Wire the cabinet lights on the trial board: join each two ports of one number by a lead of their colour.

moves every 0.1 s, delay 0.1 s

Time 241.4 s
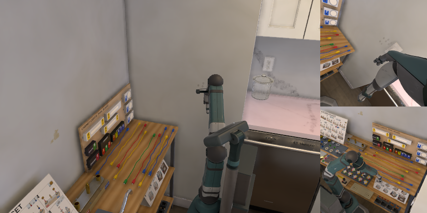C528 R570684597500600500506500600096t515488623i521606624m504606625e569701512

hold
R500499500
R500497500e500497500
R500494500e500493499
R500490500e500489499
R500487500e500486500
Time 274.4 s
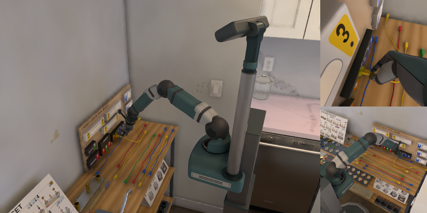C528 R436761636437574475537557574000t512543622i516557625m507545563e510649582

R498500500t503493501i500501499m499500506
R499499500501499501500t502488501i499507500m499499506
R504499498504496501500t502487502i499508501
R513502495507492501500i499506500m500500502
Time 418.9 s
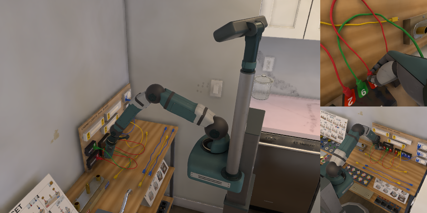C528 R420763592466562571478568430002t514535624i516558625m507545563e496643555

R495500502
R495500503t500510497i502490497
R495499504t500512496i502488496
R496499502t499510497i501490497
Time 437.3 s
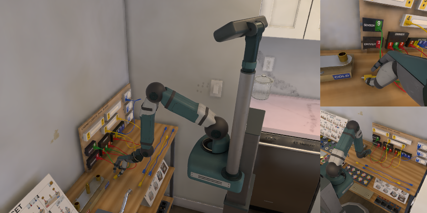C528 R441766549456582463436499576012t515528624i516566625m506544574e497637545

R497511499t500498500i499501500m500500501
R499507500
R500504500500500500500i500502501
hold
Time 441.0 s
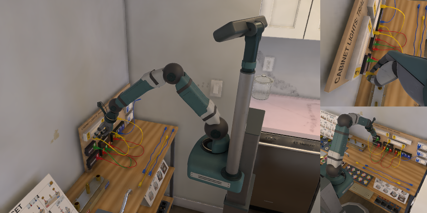C528 R413712562428560465530572562001t516536623i516558625m507545563e516613542

Rt500504499i501495498
Rt500505499
R500500501500500500500
Rt500506498
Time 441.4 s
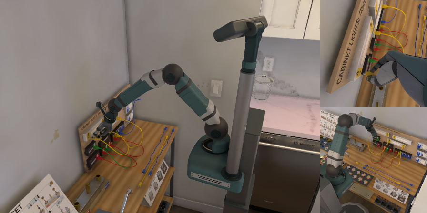C528 R413712562428560465530572562002t516535624i516559624m507545563e516613542

hold
hold
hold
R498500500498502496500
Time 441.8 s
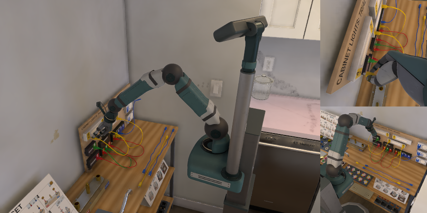C528 R413712562428560465530572562002t516535624i516559624m507545563e516613542

R496500501497504492500
R496501501498503494500
R499501500499501498500
R501500500
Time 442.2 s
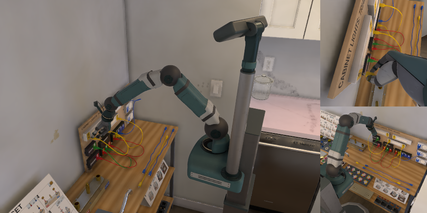C528 R412713563431564466538572559002t516535624i516559624m507545563e514615542

hold
hold
hold
R498500500
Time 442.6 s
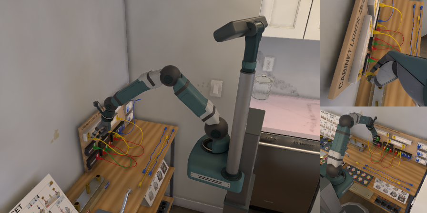C528 R412713563431564466538572559002t516535624i516559624m507545563e514615542

R495500501
R494500502
R495500502
R496499501
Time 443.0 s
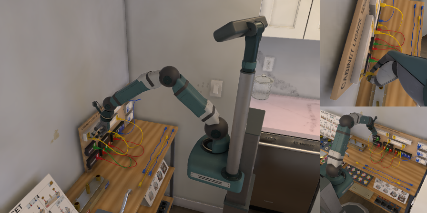C528 R410713563431564466538572559002t515535624i516559624m507545563e512616543

R495498501
R494499501t502508498i501492498
R494500500t503509497i502490497
Rt503505499i501494499
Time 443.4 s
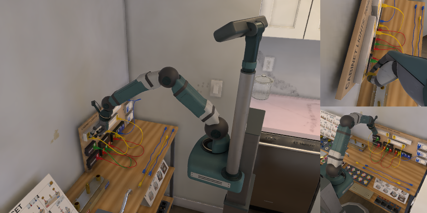C528 R409712563431564466538572559002t514536623i516559625m507545563e511617543

R498499500t503507498i501492497
Rt503509498i501490497
Rt503511497i502488496
Rt503513496i502487495
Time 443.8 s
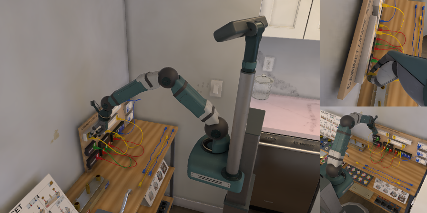C528 R408712563431564466538572559001t515536623i516559625m507545563e511617543

Rt503514495i503485494
Rt503515495i503484494
hold
hold
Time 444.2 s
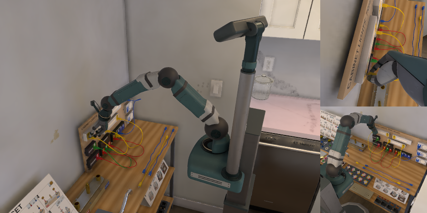C528 R408712563431564466538572559000t515536623i517559625m507545563e511617543

hold
hold
R499501501
R498501501
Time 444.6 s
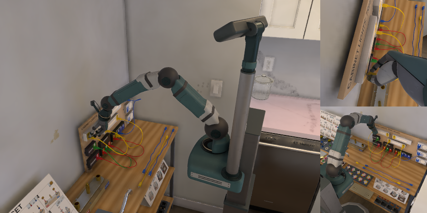C528 R408712563431564466538572559000t515537624i517559625m507545563e511617543

R497501501
R497502501
hold
Rt505514495i501484494
